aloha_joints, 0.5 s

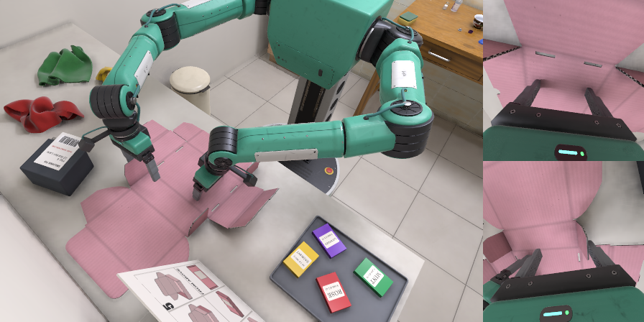R joints 87 15 -78 51 -90 90 -143, 775 -92 72, 0 19 -98, 0 -98 -19, 92. L joints 99 22 -109 79 -70 65 -37, 673 48 17, 1 -24 -97, 100 2 0, 92. Torso joints 530. Base. Camera 1008 375 737, -51 -34 -79, -63 78 6
[1.732, 0.382, -1.906, 1.387, -1.221, 1.132, -0.646, 0.84, 1.527, 0.254, -1.369, 0.896, -1.573, 1.573, -2.503, 0.84, 0.530, 0.000, 0.000, 0.000]

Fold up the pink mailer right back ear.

[1.719, 0.379, -1.912, 1.385, -1.228, 1.120, -0.650, 0.84, 1.476, 0.211, -1.300, 0.869, -1.514, 1.478, -2.506, 0.84, 0.529, 0.000, 0.000, 0.000]
